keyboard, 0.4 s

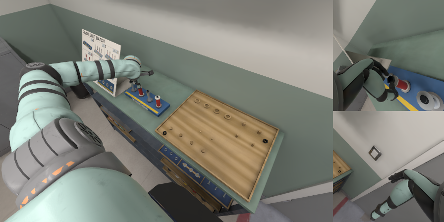R 506 74 -24, 0 100 0, 64 0 76, 81, tips 13 -10 103, 18 89 104, 3 90 105. L -184 488 586, 1 100 -1, 37 -1 -93, 13, tips 14 -21 91, 14 -57 91, 6 -37 62. Base. Head 40 47. Camera 582, -4 77 63, 100 6 0

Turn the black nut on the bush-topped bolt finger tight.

L> d1 q3 x1
